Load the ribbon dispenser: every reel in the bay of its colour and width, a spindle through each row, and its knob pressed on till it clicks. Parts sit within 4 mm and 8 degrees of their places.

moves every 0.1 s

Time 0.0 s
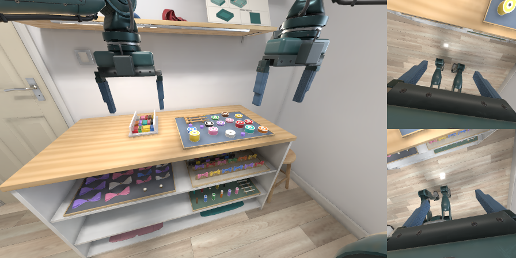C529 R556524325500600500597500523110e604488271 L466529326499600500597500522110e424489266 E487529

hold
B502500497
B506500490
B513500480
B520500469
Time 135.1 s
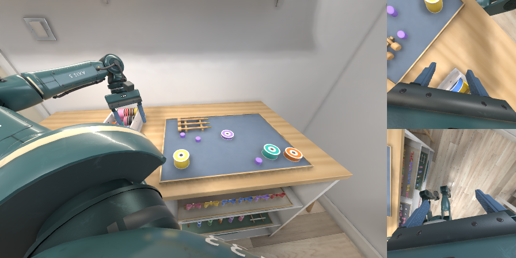C537 R618520227500600500567500425110e593485159 L444573350518595474416500445072e398527299 E549537

L510499494506518503500e502494502
L510499495506517503500e502490501
L510499495506517503500
L510499494506518502500
L510499494507518501500
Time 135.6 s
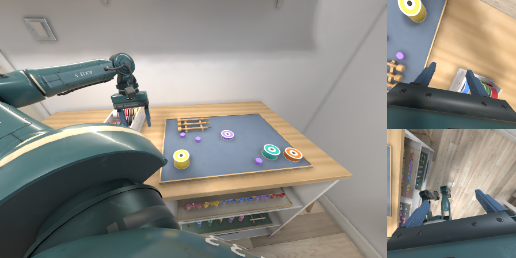C537 R618520227500600500567500425110e594485159 L449573347506598480404500473072e399525300 E549537

L510499494507518501500
L510499495507518501500
L510500495507518500500
L510500494506518500500
L510500494506518500500
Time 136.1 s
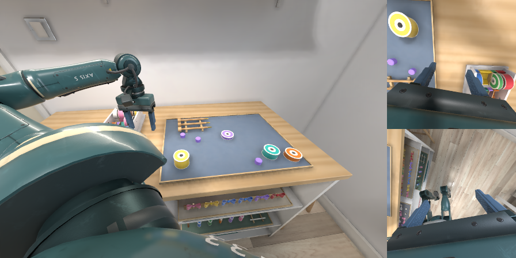C537 R618520227500600500567500425110e594485159 L455573344499600493401500510072e399526300 E549537

L511500495507518499500
L510500495507518498500e497507496
L509500494506518498500
L510500494506518497500
L510500494506518497500
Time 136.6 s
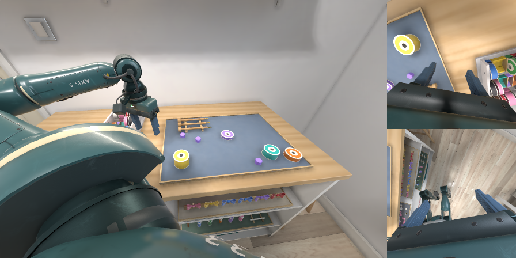C537 R618521227500600500567500425110e593485159 L460573341503600506410500543072e397528297 E549537

L510500495506518497500
L510501495505518496500
L510501494505517496500
L510500494505517496500
L510500495505518495500e497509492
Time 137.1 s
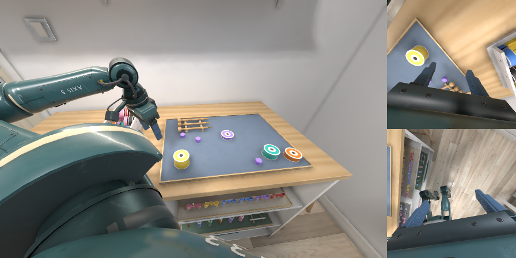C537 R618521227500600500567500425110e594485159 L465573338512599513427500568072e396531293 E549537

L510501495505518494500e496511490
L510501494504518494500e497512492
L510501494503518495500e496510493
L510501495503518494500
L510501495503518494500
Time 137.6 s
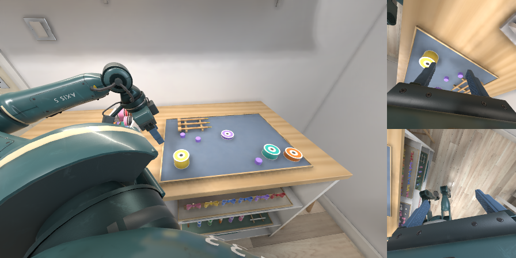C537 R618520227500600500567500425110e593485159 L472573335529595513458500591072e394536289 E549537

L510501494503518494500
L509502494502518494500
L509502495501518493500
L510502495501518493500
L510501495501518493500
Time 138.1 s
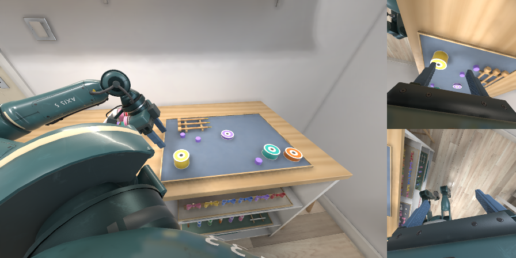C537 R618520227500600500567500425110e593485159 L476574333542591505487500599072e394540287 E549537

L510501495500518494500e501510506
L510502495500518493500
L510503494499518493500
L510503494499517494500
L510502495499518494500
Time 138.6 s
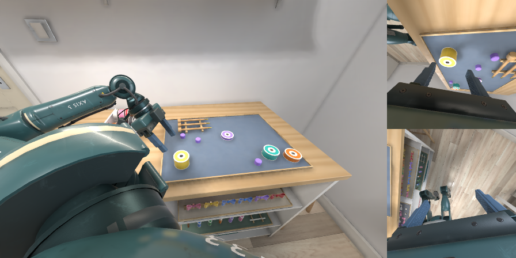C537 R618521227500600500567500425110e594485158 L482577329552584487524500597072e395545292 E549537

L509503495498518493500
L510503495497518493500e506505517
L510503495497518494500e507506519
L509504495497518495500
L509504495496518495500
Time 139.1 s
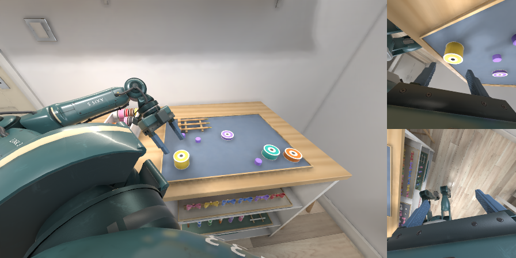C537 R618521227500600500567500425110e594485159 L488578327553577464556500583072e398546301 E549537

L509505495496518495500
L509506495496517495500
L508507495495517495500
L506507497495516496500
L504507498496514497500
